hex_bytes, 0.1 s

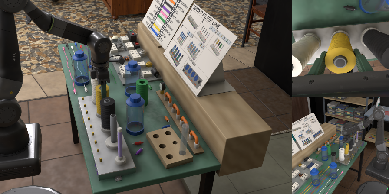R -168 807 1233, 0 100 0, 30 0 -95, 57. Base. Camera 957, 1 56 83, 100 -2 0

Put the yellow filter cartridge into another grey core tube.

8007FF8007F280480185A800800800
